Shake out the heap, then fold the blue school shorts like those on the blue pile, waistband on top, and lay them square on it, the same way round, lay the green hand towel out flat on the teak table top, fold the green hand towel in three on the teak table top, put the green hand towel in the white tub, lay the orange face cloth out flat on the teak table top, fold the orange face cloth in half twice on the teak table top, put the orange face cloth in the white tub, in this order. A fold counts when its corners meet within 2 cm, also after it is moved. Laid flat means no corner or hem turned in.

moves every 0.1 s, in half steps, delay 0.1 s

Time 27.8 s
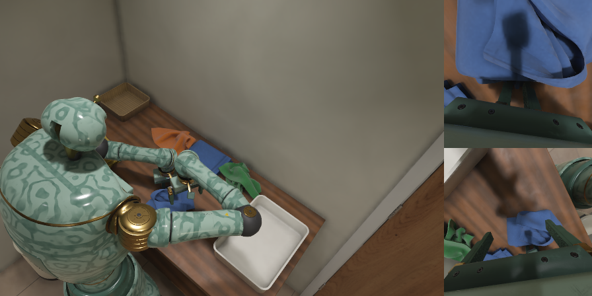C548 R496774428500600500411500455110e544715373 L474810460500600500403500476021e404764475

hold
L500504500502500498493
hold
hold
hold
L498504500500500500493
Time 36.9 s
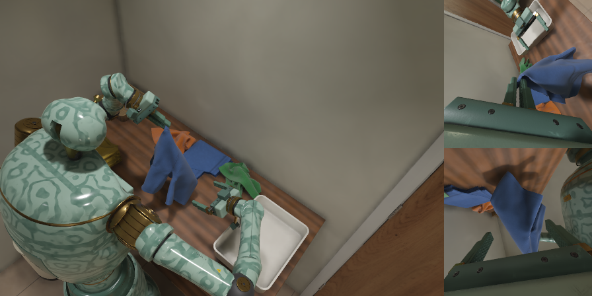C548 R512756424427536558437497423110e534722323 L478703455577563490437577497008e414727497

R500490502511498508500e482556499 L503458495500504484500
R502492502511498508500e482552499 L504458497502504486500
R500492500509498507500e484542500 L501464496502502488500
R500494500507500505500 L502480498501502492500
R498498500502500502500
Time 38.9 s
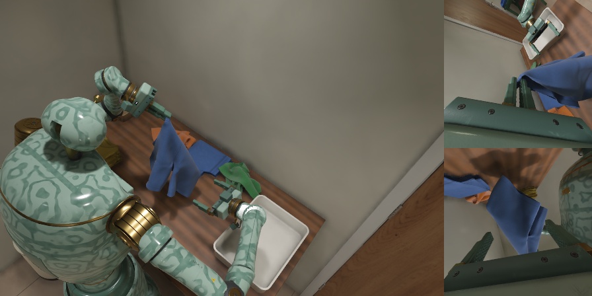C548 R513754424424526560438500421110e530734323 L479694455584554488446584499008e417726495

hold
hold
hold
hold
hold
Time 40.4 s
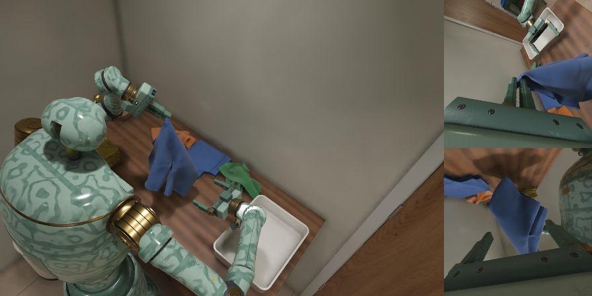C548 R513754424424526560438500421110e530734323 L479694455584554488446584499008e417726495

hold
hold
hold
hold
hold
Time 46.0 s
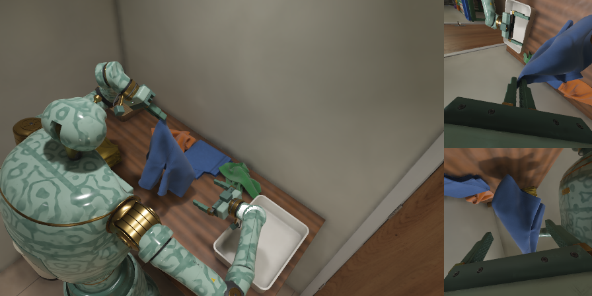C548 R513754424424526560438500421110e530734323 L474696455571570493443564552008e413712500

L490500501521516507500e489472508
L490502501523516507500e485468510
L490500501523518507500e489472508
L492500501521522507500e491478505
L492500503521524507500e489480506
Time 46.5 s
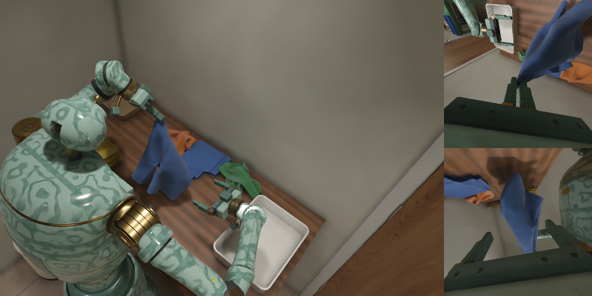C548 R513754424424526560438500421110e530734323 L472696456566575496450547573008e410706503

L492500501521524505500e492484503
L492500499521524505500e492484503
L492500501521524505500e490480503
L492498501521522505500
R498498500 L492500503521522505500e492484503
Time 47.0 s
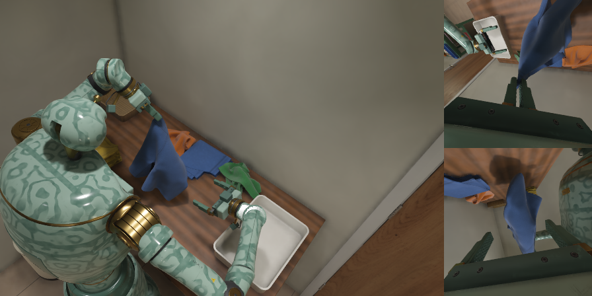C548 R512754424424526560438500421110e530734323 L470696457561579497467528590008e408701504

L492500501521524507500e490480503
L492498501521524507500e496482501
L492498501521524505500e494482501
L494500503519524505500e488482504
L494500503519524505500
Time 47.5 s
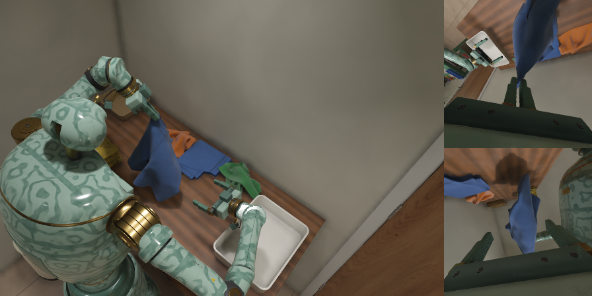C548 R512754424424526560438500421110e530734323 L469697457556583500488508599007e406696504

L494498501519524505500e496488501
L494498501519524503500e494488501
L494500503516524502500
L494500503514524502500
L496498503515524504500e498496500
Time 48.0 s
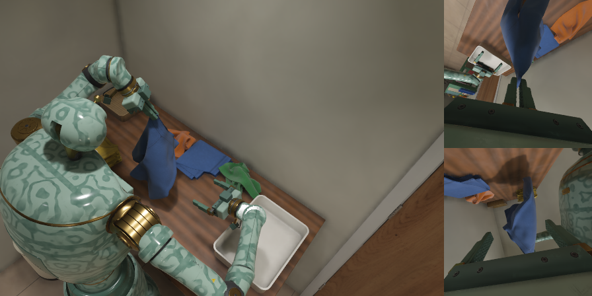C548 R512754424424526560438500421110e530734323 L467697458554584501511492599007e405695504

L496498501515524504500e494490501
L496498501514522502500
L496500501514522502500e492494503
L496500501514522502495e490492503
L496498501512522502500
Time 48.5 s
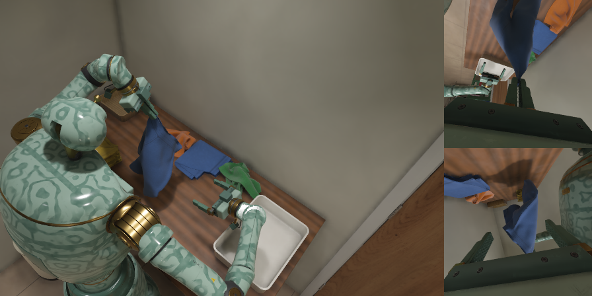C548 R512754424424526560438500421110e530734323 L467697459552585501533479592003e404693505

L496498501512520502500
L498500500512518500500
L498500500510518500500e496496501
L496498501510518502500e488488504
L496498501510516502500
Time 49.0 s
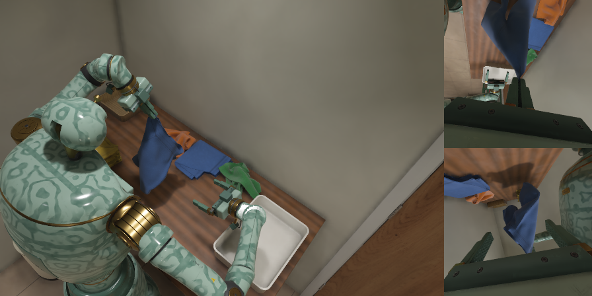C548 R512754424424526560438500421110e530734323 L466697459551586501549470582003e403692505

L498498500510516500500
L498498500508514501500
L498498500508512501500e496494501
L498498500506508501500
hold
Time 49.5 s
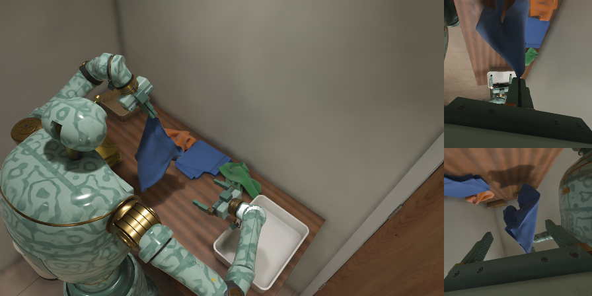C548 R512754424424526560438500421110e530734323 L466697459550587502559465573003e403691505

hold
hold
hold
hold
hold
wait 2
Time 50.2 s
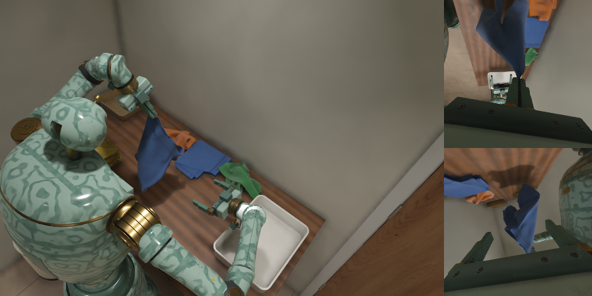C548 R512754424424526560438500421110e530734323 L466697459550587502559465573003e403691505

hold
hold
hold
hold
hold
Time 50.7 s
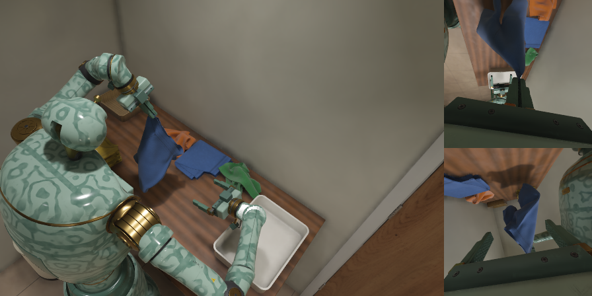C548 R512754424424526560438500421110e530734323 L466697459550587502559465573003e403692505

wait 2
R495496507500496502497 L498498498502506500500
R492492513500490502492 L498498498506512501500
R489490520502488502500 L500500500510516500500
R489488524503486504486 L500498500510518500500e500500500
R488488526501484504500e502538552 L498498500510520500500
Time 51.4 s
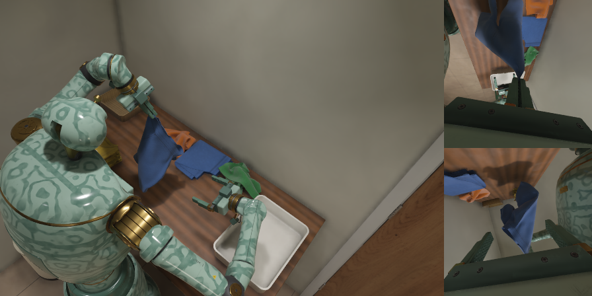C548 R510752428418524553446500416096e532739330 L466697459550587501567461564003e403692505

R486486526501482504494e497546559 L498498500512520500500
R486486528503482504500e492550566 L498500500514522500500
R486484530503482506494e481558576 L500498498514524500500
R484482529501482506500e462576595 L500498498514524500500
R487488522501486504500e437588605 L498498500512520500500
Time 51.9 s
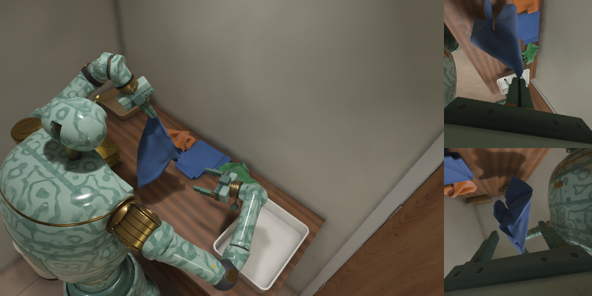C548 R507748436409519538461499408084e527754351 L466697459550587501578454543003e405694504

R494498513e448560571 L498498500508512501500
Re478522526
hold
hold
hold
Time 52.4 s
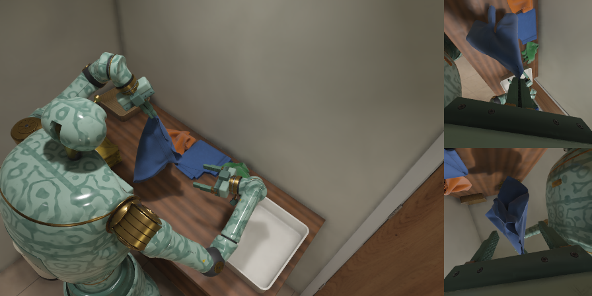C548 R506748438408518535464499407084e521762360 L466697459550587502580453537003e405694504

hold
hold
hold
L498500498500502500500
hold
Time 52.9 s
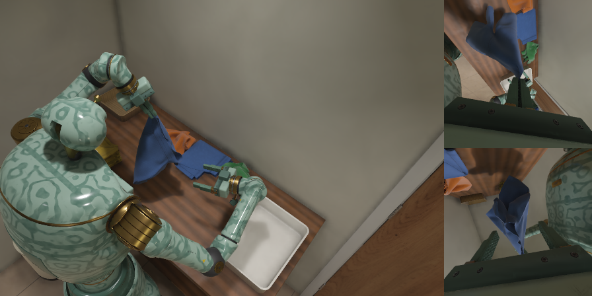C548 R506748438408518535464499407084e521762360 L465697459550587501580453537003e405694504

L498498500
hold
hold
hold
hold
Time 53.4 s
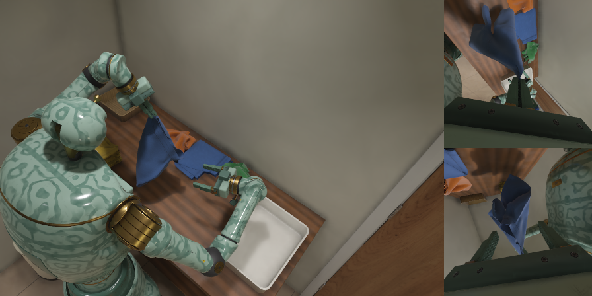C548 R506748438408518535464499407084e521762360 L465697459550587501581453537003e405694504

hold
hold
hold
hold
hold
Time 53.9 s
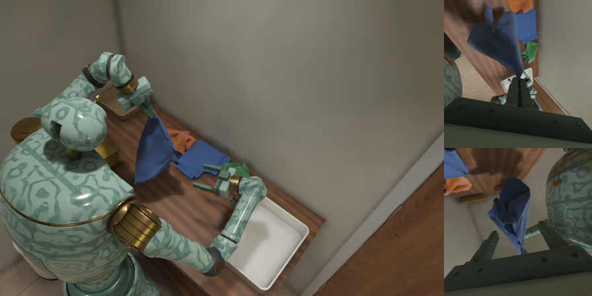C548 R506748438408518535464499407084e521762360 L465697459550587501580453537003e405694504

hold
hold
hold
hold
hold
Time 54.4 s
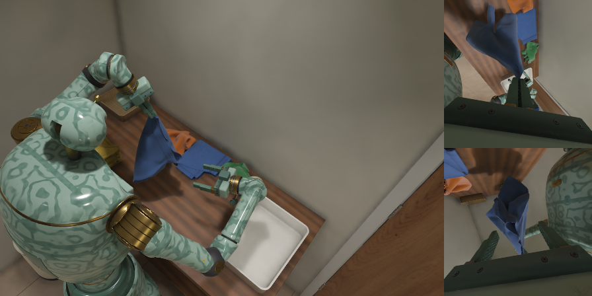C548 R506748438408518535464499407084e521762360 L465697459550587501580453537003e405694504

hold
hold
hold
hold
hold
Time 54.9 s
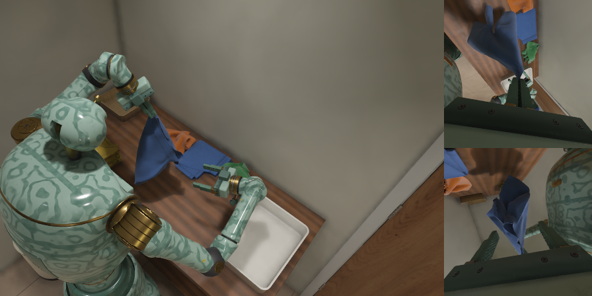C548 R506748438408518535464499407084e521762360 L465697459550587501580453537003e405694504

hold
hold
hold
hold
hold
hold
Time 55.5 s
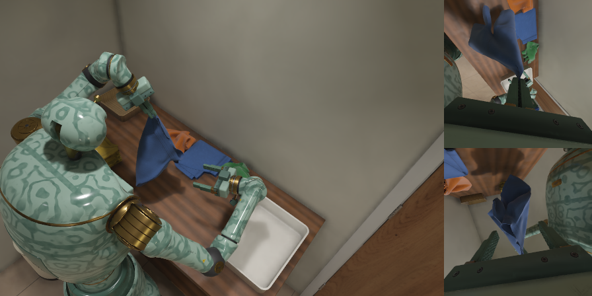C548 R506748438408518535464499407084e521762360 L465697459550587501580453537003e405694504

R496498503500500500496
R490494516500500498500
R482490531500500498494
R474488540499502496500
R468488545499502496492
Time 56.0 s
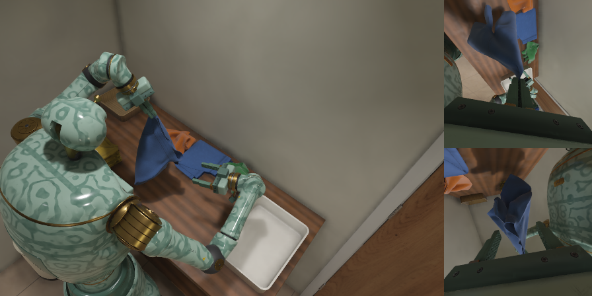C548 R504746442409520535464499407074e520762365 L465697459550587501581454537003e405694504

R462492546499502496500
R456494545499502496494e478512544
R454496541499502496500e474514542
R451500540499502496500e473512538
R450504532e472512530 L500498498
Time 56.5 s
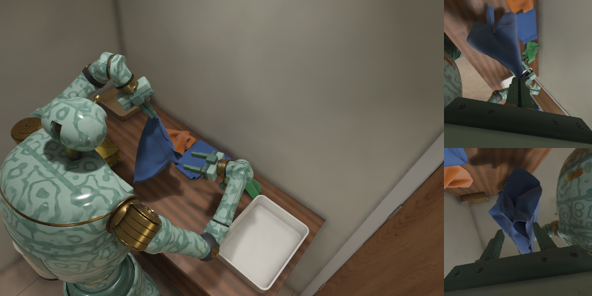C548 R493745455410523536463500407060e514765377 L465697459550587501581454537003e405694504

R451508524e469516523
R456512517e470516515
R463510512500500500497e473514510
R478506503
hold
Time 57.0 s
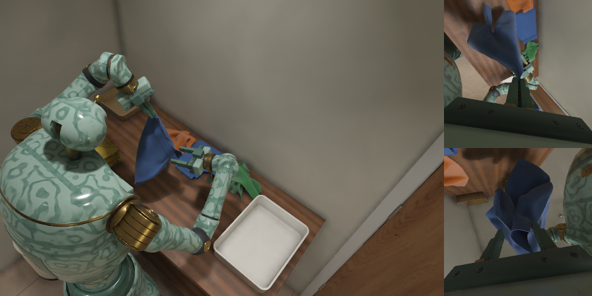C548 R481747460410524536462500407057e507769380 L465697459550587501580453537003e405694504

R500500498
hold
hold
hold
hold
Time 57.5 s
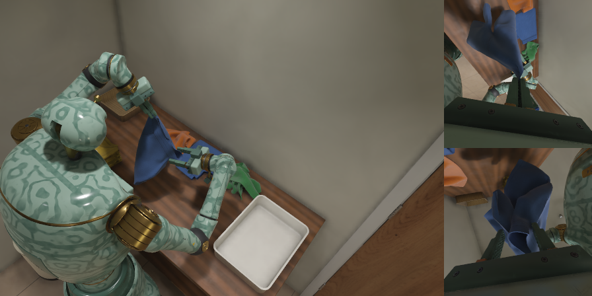C548 R481748460410524536462500407057e507769380 L465697459550587501580453537003e405694504

hold
hold
hold
hold
hold
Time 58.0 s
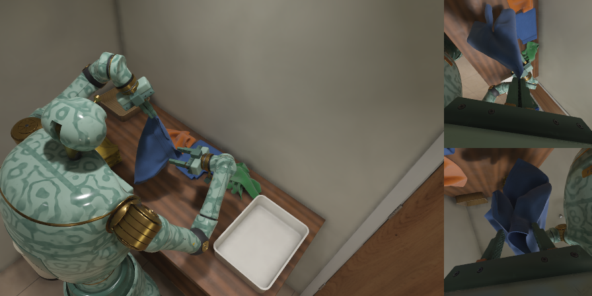C548 R481748460410524536462500407057e507769380 L465697459550587501580453537003e405694504

hold
hold
hold
hold
hold
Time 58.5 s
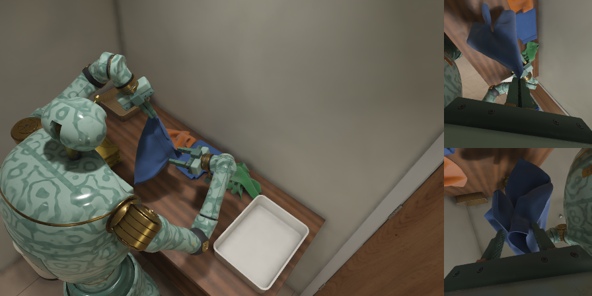C548 R481748460410524536462500407057e507769380 L465697459550587501580453537003e405694504

hold
hold
hold
R496500501500500500483
R492500503500500500463
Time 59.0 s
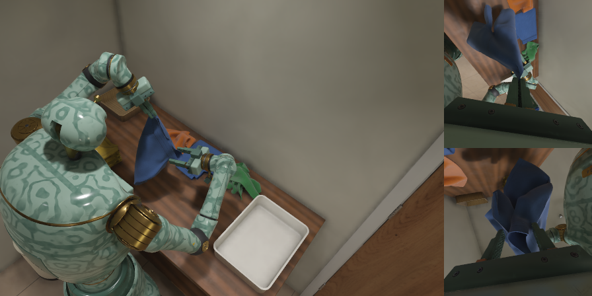C548 R481748460410524537462500407041e507769380 L465697459550587501580453537003e405694504

hold
R498500500
hold
R500500498500500500490
R500498498500500500490
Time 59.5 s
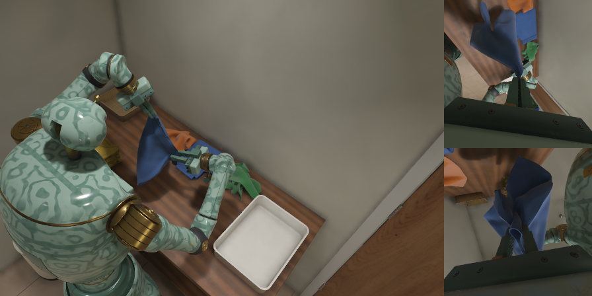C548 R480748461410524536462500407010e507769381 L465697459550587501580453537003e405694504

R500498500500500500495
R498500500500500500495
hold
hold
R500498498
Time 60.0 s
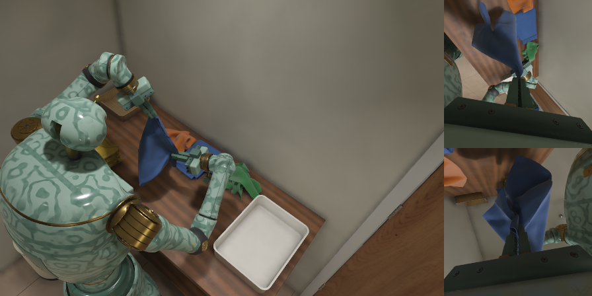C548 R480748461410524536462500407005e507769381 L465697459550587501580453537003e405694504

R500498498500500498490
hold
hold
hold
hold
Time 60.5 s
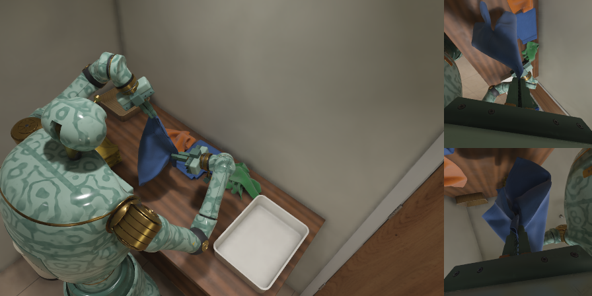C548 R480748461410525536462500407004e507769381 L465697459550587501580453537003e405694504

hold
hold
hold
hold
hold
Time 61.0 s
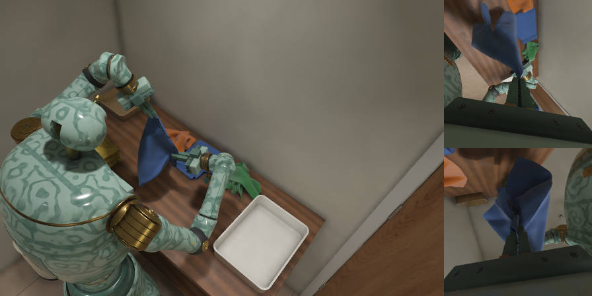C548 R480748461410525536462500407004e507769381 L465697459550587501580453537003e405694504

hold
hold
hold
hold
hold
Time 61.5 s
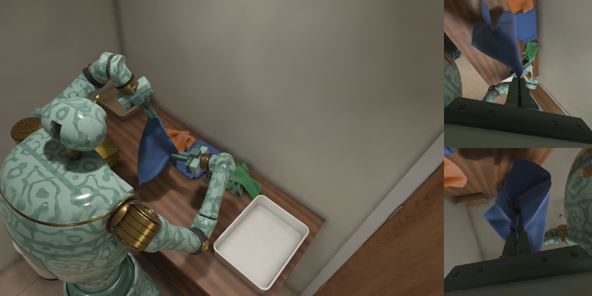C548 R480748461410525536462500407004e507769380 L465697459550587501580453537003e405694504

hold
hold
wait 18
R506496499500498498500 L499500496496494501500
R512492498499496494500 L499502492492490499500
R516490498499494490500 L500502488490488500500
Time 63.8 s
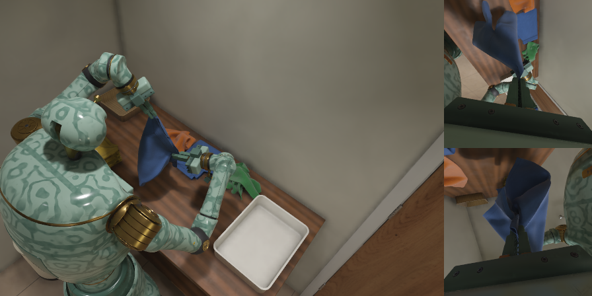C548 R481747460410527535464500407004e509767381 L465697459550587500579455541003e405694504

R516488498497494490500 L500502488490488501500
R518488497497494490500 L500502488488486502500
R518488495499494490500 L500502488486486500500
R518486497499494490500 L500504486486484500500
R518486497496492488500 L500504486486484502500
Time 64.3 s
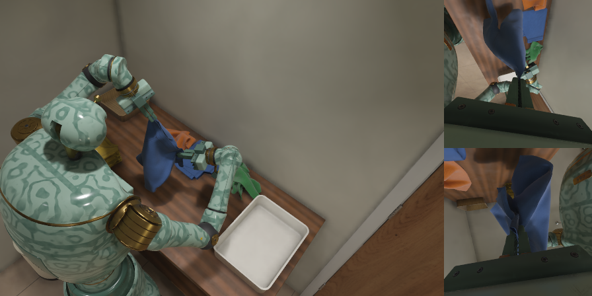C548 R486744460412536529469501405004e517760383 L466698455549587497573461557003e405694504

R518484497496492488500 L502504484486482502500
R520486497496492486500 L502504484484482500500
R520484497498492486500 L502504484484482500500
R520484497496492486500 L502504484482480503500
R518482499496490486500 L503504481482478503500
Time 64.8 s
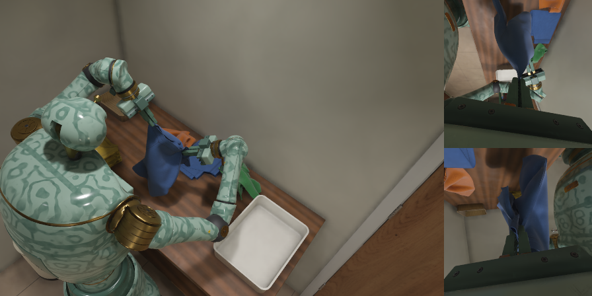C548 R492740459415548521476501403004e525750386 L466700451548587493562472574003e406693504

R518480499498490486500 L503504479482480501500
R518480499500492484500 L503504479482480501500
R518480499502492484500 L503504479482478503500
R518480499506490483500 L503506479482476505500
R518480501511490480500 L505506479481476505500
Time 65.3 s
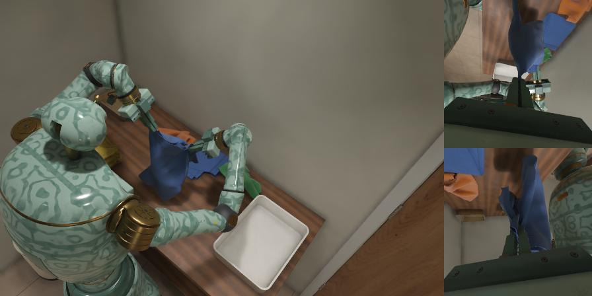C548 R497735459421560514485504401004e530740390 L468701446548587488545487588003e407692503

R518478501515490480500 L505506477481476505500
R516478502515490480500 L505504477481476505500
R517478504515490480500e515466504 L506504475481476505500
R517476504515488480500e516460500 L508506474481476505500
R519476503515488480500e514462500 L508506474481476505500
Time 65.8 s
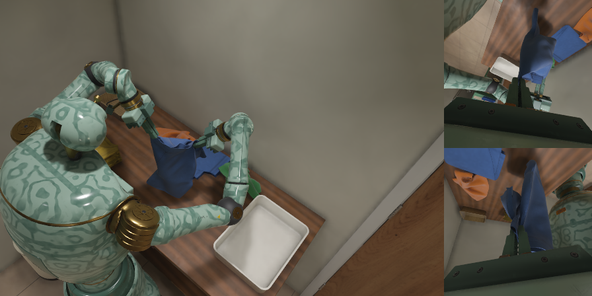C548 R502730460433572516497520402004e534730391 L470703439547587483523506597003e409690502

R516476502515490480500e510470500 L506506475481476505500
R512476502515490480500e510470499 L506506475481476507500
R510478502513490482500e510470497 L505504477481478507500
R508488501508494489500e506482497 L504502485488486504500
R502494500
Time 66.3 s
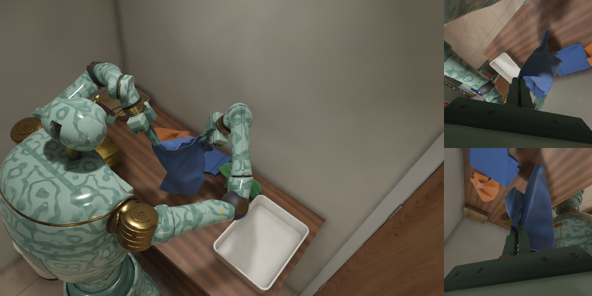C548 R506725461444580520510531405004e536723391 L472705434546586479503522597003e411689500

hold
hold
hold
hold
L498498498
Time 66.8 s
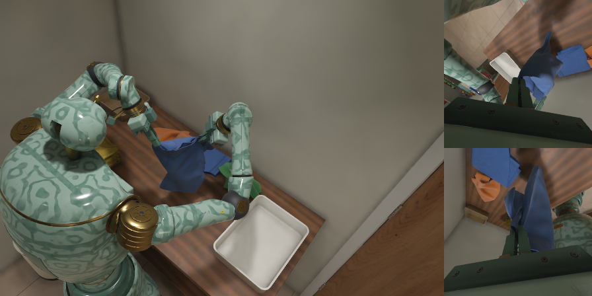C548 R505725461444580520510531405004e536723391 L472705434546586479503522597003e411689500

hold
hold
hold
hold
R504490499507496491500 L500502490490490501500
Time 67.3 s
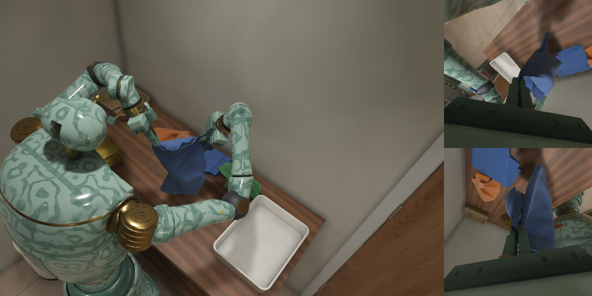C548 R505725461444580520510531405004e536723391 L472705434546586479503522597003e411689500

R506480499513492482500 L505504481482480503500
R506476497515490480500 L505504479481476505500
R504478497513488480500e509474495 L505504479481476507500e509502495
R504480497511486480500e508470497 L505504481483478507500
R504482497509484480500e502476502 L506504483483478509500
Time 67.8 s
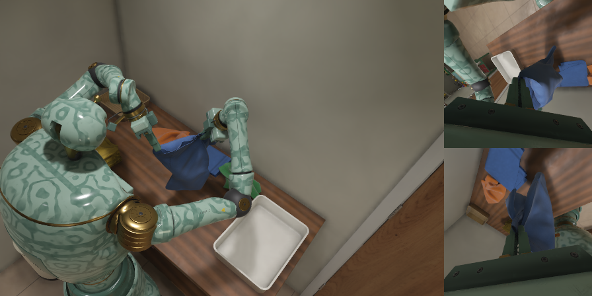C548 R507720461457587525525538411004e538717391 L473706429547585474482538591003e413689499

R502480498509482480500e502474502 L506502483483478509500
R500480498509484480500e506470497 L504502483483478509500
R502482498509486482500e504474499 L504502483483480507500
R502484500508484483500e502476500 L504502483485480506500
R502484500508484483500e502472500 L504502485485482508500
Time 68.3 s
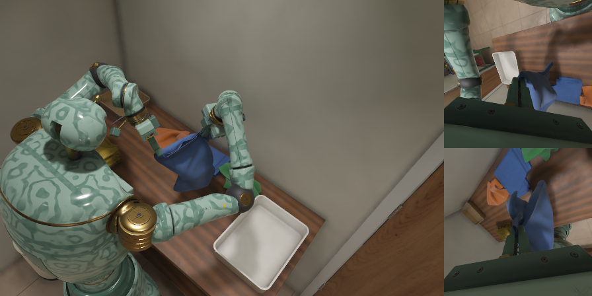C548 R508715460469591526545539420004e539710391 L475707424546584470461549578003e414688498

R500482498508486483500 L502500486485482508500
R500484498508488485500 L502502486487482506500
R500486500508488485500e500482500 L502502488487482506500
R500486500506488485500e501476496 L502502490487484506500
R502486498506488485500e500480500 L502500490487486506500
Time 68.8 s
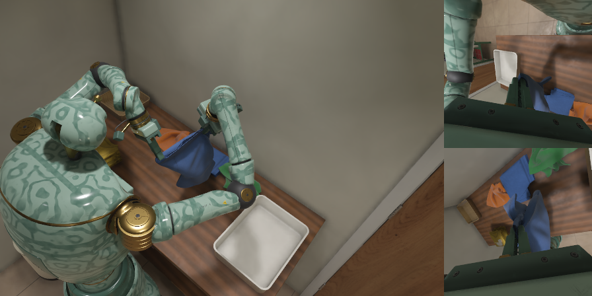C548 R508711460479593529560536428004e539704390 L476708421546583468446555564003e415687497

R502488500506488487500e500490500 L502500488489486506500
R502488500506490487500 L502500490489486506500
R500490500506492489500 L500500490489488506500
R500490500506492489500 L499500492491490505500
hold
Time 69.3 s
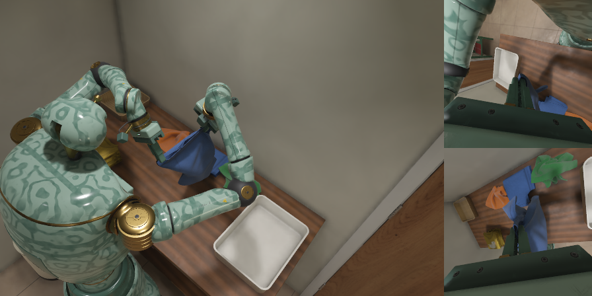C548 R508709460486594531570532436004e539702390 L477708419546582466436557552003e416686496

hold
L497498496498500500500
R500498502
hold
hold
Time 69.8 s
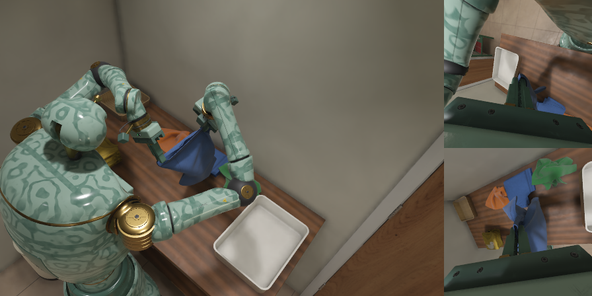C548 R508708460487594531571531437004e539701390 L477708419546582466435558550003e415686496

L497500496
hold
hold
hold
hold
hold
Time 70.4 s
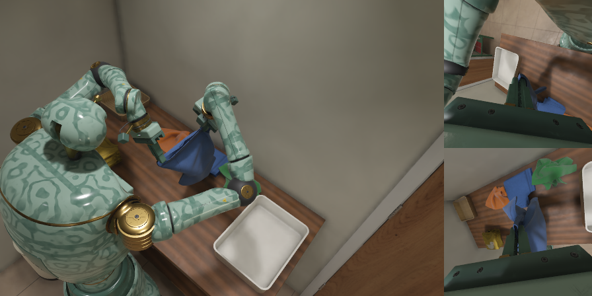C548 R508708460487594531571531437004e539701391 L477708419546582466435558550003e416686496

hold
hold
hold
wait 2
R483456511 L483454511
R468418517 L473418522
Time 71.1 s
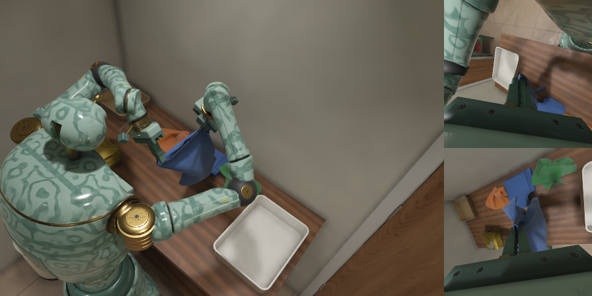C548 R507705461486594531571531437004e538698392 L476705420546582466435558550003e414684497

R472436512 L474438518
R492492501 L492494503
R530600481 L530600481
R550672466e537638436 L550670466e556620496
R517552489e513530476 L516550487
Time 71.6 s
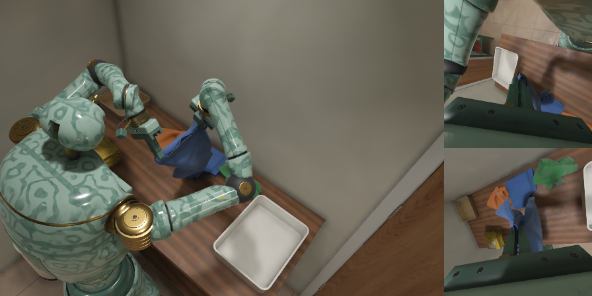C548 R509717459487594532571532437004e540707387 L479717419545582465435557551003e417693497

R467374523e475382538 L467376521500500500500
R447344526e466370546 L447352526
R471436508 L471440506
R528576486 L526576484
R562678466 L560678467
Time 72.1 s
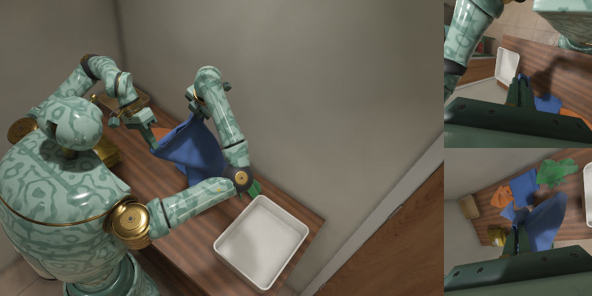C548 R504704461488594532571531437004e538695391 L474704421546582465435557551003e413684497

R528590482 L528586482
R470400517 L470400517
R446338528e464370554 L443346527
R466416513 L463422512
R519552491 L521552489
